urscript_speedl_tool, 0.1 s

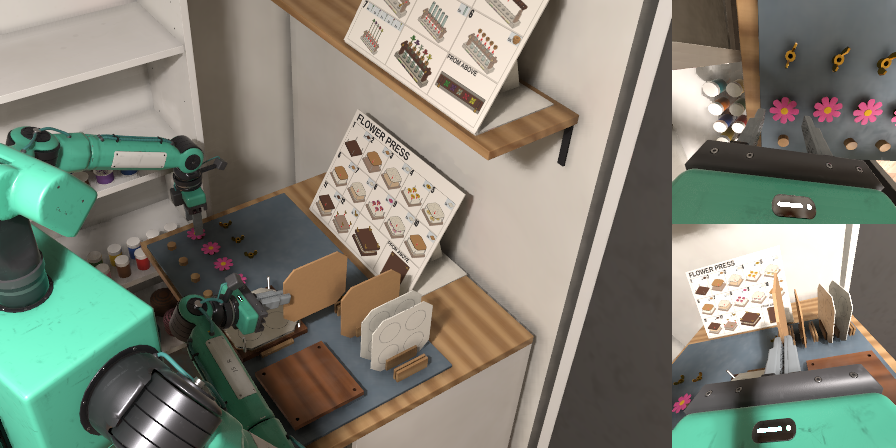R -104 1186 1184, 80 27 54, 55 5 -83, 3. L -349 1310 1568, 0 100 -1, 45 -1 -89, 55. Base. Camera 1366, 0 64 77, 100 0 0

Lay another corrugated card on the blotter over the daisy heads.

speedl(in_tool([-0.002, -0.039, -0.199, 0.13, 0.01, 0.51]), a=5) # right
rq_move(255) # right
speedl(in_tool([0.000, 0.000, 0.000, 0.00, 0.00, 0.00]), a=5) # left
rq_move(128) # left
set_base([0.000, 0.000, 0.00])
